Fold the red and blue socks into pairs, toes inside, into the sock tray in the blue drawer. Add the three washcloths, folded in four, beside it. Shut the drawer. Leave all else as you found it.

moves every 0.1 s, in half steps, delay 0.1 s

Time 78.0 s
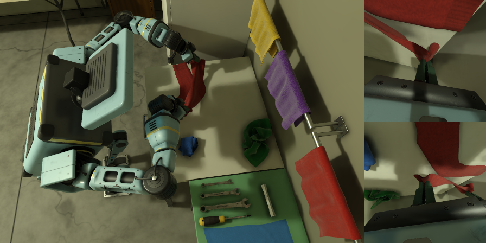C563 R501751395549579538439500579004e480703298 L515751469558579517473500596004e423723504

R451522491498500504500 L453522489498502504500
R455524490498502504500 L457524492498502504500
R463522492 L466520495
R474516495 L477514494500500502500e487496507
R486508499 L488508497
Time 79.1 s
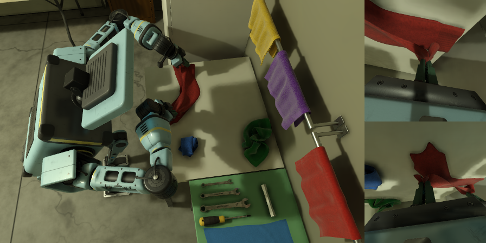C563 R488757393547580536440500580004e481704299 L503758467556581515474500596004e415725509

R490510501 L489508505
R488512501 L485510507
R486514501 L485512507500502500500
R486514501e499496510 L485512505
R488516501e501500506 L486514503
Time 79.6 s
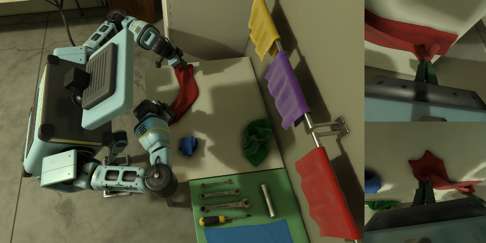C563 R485760393547580536440500580004e481705300 L500760468557581515475500597004e412726510

R488514499 L488512501
R490512499 L490512497502500500500
R490516497 L488518497
R490514497 L490516495
R490514497 L493514491
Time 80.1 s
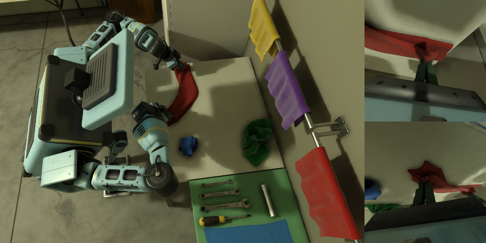C563 R483764393548580536440500580004e482706301 L497764468556581515475499597004e409727511

R492514497 L493514487
R494514497 L493514487
R494512497 L495514487
R496508498 L497510490
R498504498 L499506494
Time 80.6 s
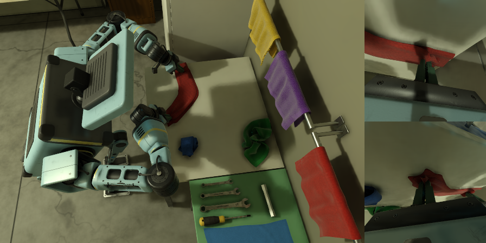C563 R481768392548580536440500580004e482708302 L495767465556581515475499597004e410729511

hold
hold
hold
R500500500500500500510 L500502504500500500510
R500500500500500500518 L499502510500500500520
L497502512
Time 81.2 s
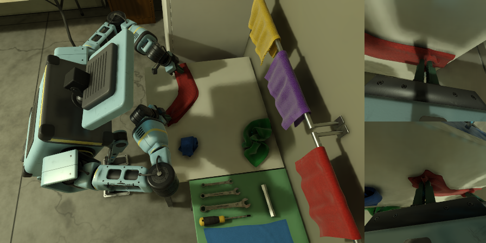C563 R481768392548580536440500580004e482709302 L495768464556581515475499597007e410729511

R500500500500500500508 L497500512500500500510
L497500512
L497500512498500500510
L497500512
L497500510500500500500
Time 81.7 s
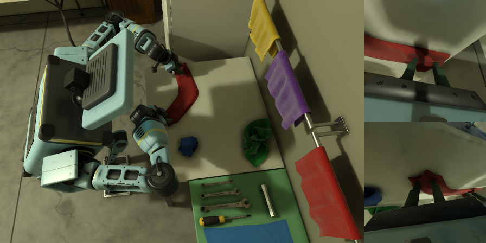C563 R481768392548580536440500580030e482709302 L495768467556581515475499597040e407729512

L499500506
R500500500500500500503 L500502502
hold
hold
R500500502500500500497 L500500500
